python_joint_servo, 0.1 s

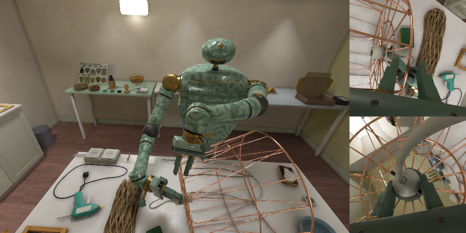R joints 34 19 -19 58 140 -76 31, 572 -128 164, 35 94 -1, -25 9 -96, 38. L joints 101 -11 -92 50 109 -85 106, 576 -128 327, 37 -19 -91, 24 -92 29, 30. Torso joints 450. Base. Camera 988 -114 794, -86 -9 -51, -13 99 3
right.servo_j([0.588, 0.339, -0.338, 1.017, 2.435, -1.323, 0.541])
right.gripper.move(0.038)
left.servo_j([1.759, -0.199, -1.608, 0.873, 1.900, -1.488, 1.842])
left.gripper.move(0.030)
torso.move(0.450)
base.move(0.000, 0.000, 0.000)

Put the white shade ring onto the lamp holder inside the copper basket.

right.servo_j([0.588, 0.339, -0.338, 1.019, 2.435, -1.322, 0.541])
right.gripper.move(0.000)
left.servo_j([1.805, -0.152, -1.587, 0.957, 1.943, -1.539, 1.892])
